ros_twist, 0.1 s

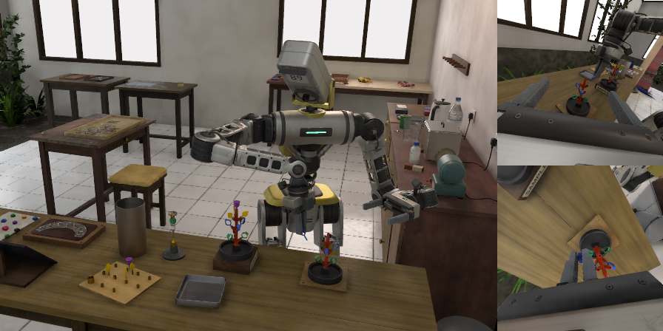R 368 -105 966, 10 10 -99, -61 79 2, 10. L 380 146 1018, 30 -95 -9, -96 -30 0, 110. Base. Camera 1675 -481 1649, -93 14 -33, 14 99 2

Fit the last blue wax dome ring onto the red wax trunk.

right_twist: {linear: {x: -0.021, y: 0.127, z: -0.051}, angular: {x: 0.00, y: 0.00, z: 0.00}}
right_gripper: {position: 0.008}
left_twist: {linear: {x: 0.000, y: 0.000, z: 0.000}, angular: {x: 0.00, y: 0.00, z: 0.00}}
left_gripper: {position: 0.110}
cmd_vel: {linear: {x: 0.000, y: 0.000}, angular: {z: 0.00}}
